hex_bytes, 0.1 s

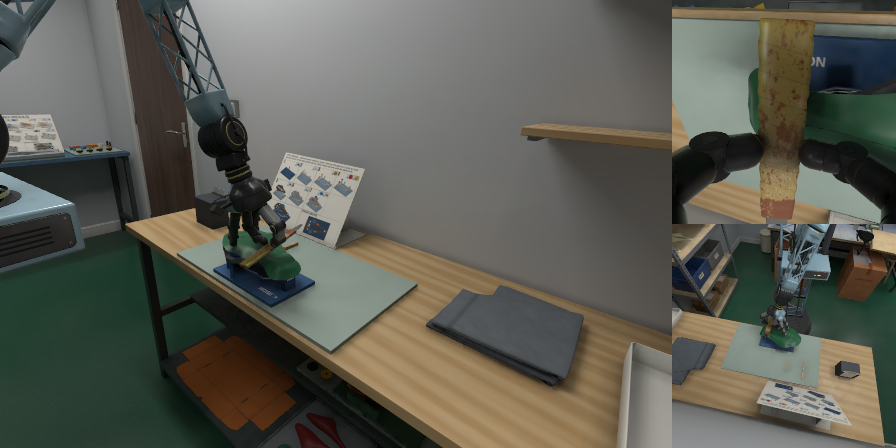R -152 366 796, 36 93 -1, -69 27 67, 25, tips 0 -28 159, 30 127 154, 0 21 159, -30 120 161. Base. Camera 514, 1 36 93, 100 -4 0

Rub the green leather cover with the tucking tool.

7E97EA7B4800800800EE9800800800800800800800800800800800800800800800
